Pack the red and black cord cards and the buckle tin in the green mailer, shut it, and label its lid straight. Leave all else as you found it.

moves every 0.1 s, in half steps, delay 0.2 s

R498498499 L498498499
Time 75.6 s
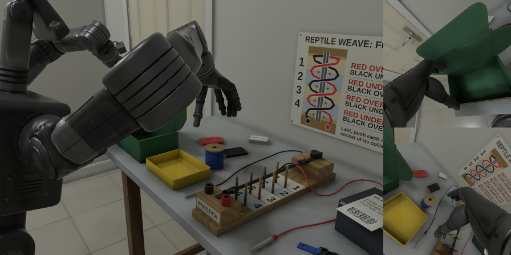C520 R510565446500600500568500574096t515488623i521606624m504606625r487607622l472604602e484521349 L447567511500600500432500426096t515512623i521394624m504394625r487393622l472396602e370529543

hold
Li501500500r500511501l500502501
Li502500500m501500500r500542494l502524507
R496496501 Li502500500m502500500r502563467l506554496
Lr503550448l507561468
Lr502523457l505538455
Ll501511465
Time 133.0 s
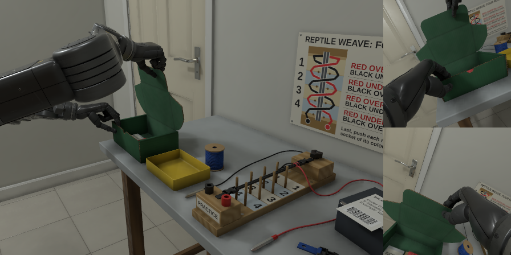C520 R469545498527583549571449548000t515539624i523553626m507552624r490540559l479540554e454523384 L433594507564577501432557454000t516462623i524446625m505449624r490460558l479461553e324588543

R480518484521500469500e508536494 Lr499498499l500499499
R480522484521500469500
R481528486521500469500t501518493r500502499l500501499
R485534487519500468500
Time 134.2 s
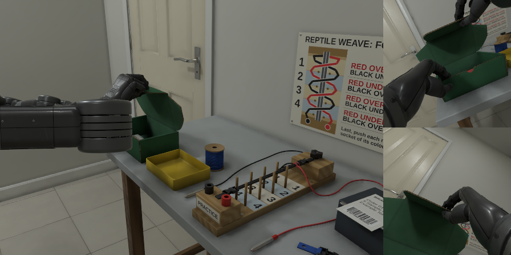C520 R460558492563524574521403514000t515540624i523553626m506553625r490543556l478542551e458549385 L433594507564577501432557454000t516462624i524446625m508450625r490457556l478459551e324588543

R506490502490502512500t502519492i498490496m500491496
R508474502483502524500
R508466502479500529500
R511462505477500531500e500444485 Lt501482493m498509494l500499500
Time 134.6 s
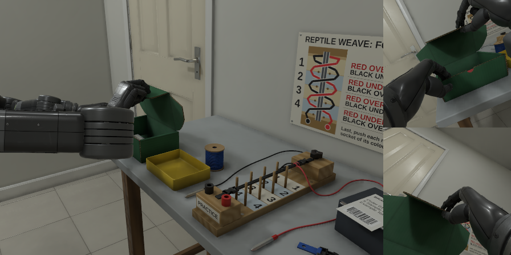C520 R461560493564518574516402510000t515539624i524551625m506553624r490543556l478542551e458552386 L433594507564577502432557454000t516462624i524446625m508450625r490457556l478459551e324588543

R512464508477500531500e499442489
R510468507482500526500e498452493
R507476504486500521500t501514495i497492497m499494497e498466493 Lt501486495i498507497m497508495
R503486503t500505499i499497499m500498499e499480498 Lt500495499i499502499m499502499
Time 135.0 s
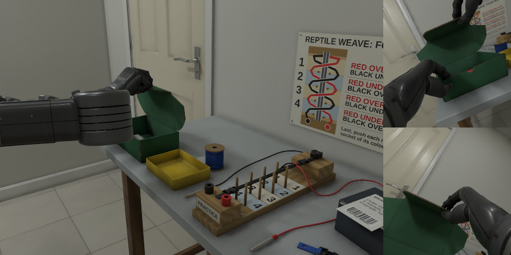C520 R463554494558541570535410524000t515539624i524552625m507552624r490543556l478542551e458542383 L433594507564577502432557454000t516462624i524446625m508450624r490457556l478458551e324588543

R500492500497500503500t500499500i500501500m500501500e498490499 Lt500501500i500499500m500499500
R498498499t500499500 Lt500501500i500499500m501499500
Rt500498500i500502500m500502500 Lt500501500i500498500m501498500
Rt500498500i500502500m500502500 Lt500501500i500498500m501498500
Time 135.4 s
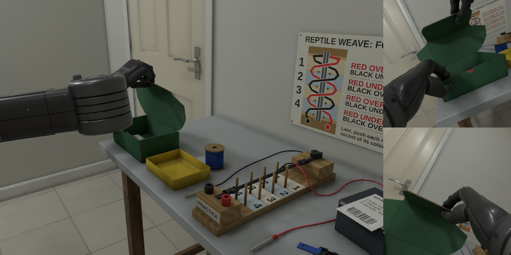C520 R464552495554551567544415529000t515538624i524553626m507553625r490543556l478542551e458537383 L433594507564577502432557454002t516464624i524445625m508449625r490457556l478458551e324588543

Rt500494500i501509501m500506500r500499501l500499501 Lt500505500i500494500m500493500r500501501l500501501
Rt500490500i501514499m500511500r500500503l501497503 Lt499511500i500491500m500487500r500501502l501502503
Rt500493500i499511499r500499504l500499504 Lt499509500r500502506l501502505
Rt500496500i499505499r500497504l500499503 Lt499503500m498493500r500501504l501501503
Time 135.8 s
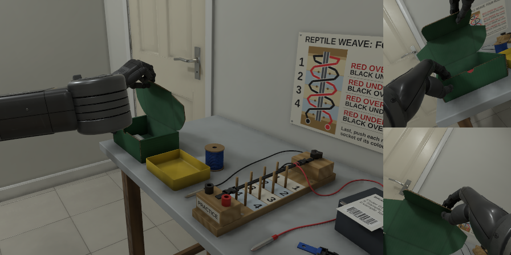C520 R464552495554551567544415530010t515534624i525559626m507558625r490542557l478541551e458537383 L433594507564577502432558455011t516468624i524440625m509443625r490458556l478459551e324588543

Ri499500500r500498506l500500505 Lt500499500l501502503
Rt500499500 Lr500502503l501501503
Rl501500504 Lr500502503
Rr500500502 Lr500501503
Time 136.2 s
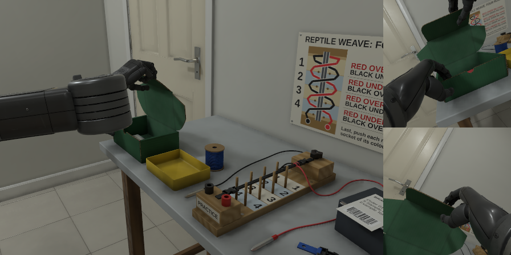C520 R464552495554551567544415529023t515528624i524567625m507566625r490540563l478539557e458537383 L433594507564577502432558455024t515473624i524434625m507434625r490459561l479461556e324588543

Ll500500502
Lr500499501
Lr500499501
Lr500499501
R493492490 L492490498
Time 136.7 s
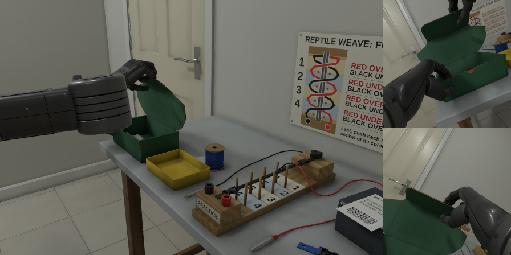C520 R464552495554551567544415529024t515528624i524566625m507566625r490540566l479539559e458537383 L433594507564577502432557455024t515473624i524434625m507434625r490460565l479461559e324588543

R482482476 L478474498
R484466460501498502500 L465458507498500499500
R499452446502498509500e495476438 L457450521496500501500
R524440436501496513500e487468413 L457454548493502502500
R547434430501494519500e481472393 L457456577487502501500
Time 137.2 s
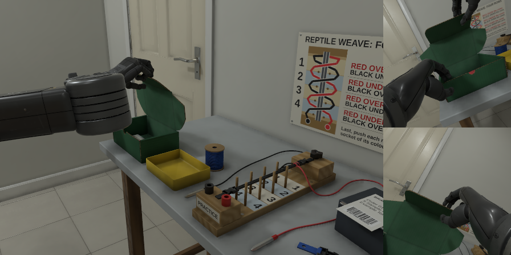C520 R462549491553551567544415529024t515528624i524566625m507566625r490540566l479539559e457536379 L429590508564577501432557454024t515473624i524434625m507434625r490460566l479461560e321586545

R563436431503492526500e475482391 L458458598484502499500
R569450434503492532500e472488401 L458460604483504501500
R566466442504490537500 L466458605479504502500
R557486454504488537500 L479456602473504501500
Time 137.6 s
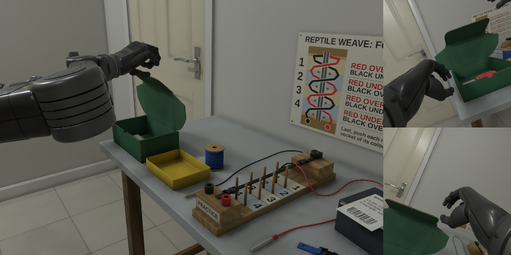C520 R470537478544557570554421530024t515527624i524566625m507566625r490540566l479539559e454531360 L421581521563577495431553451024t515473624i524434625m507434625r490460566l479461560e305573550

R551506467504488538500 L497464591466504501500
R548516476504490538500 L519468572462506502500
R546520478506490539500 L536478548460506501500
R544520477506488539500 L550482529460506501500
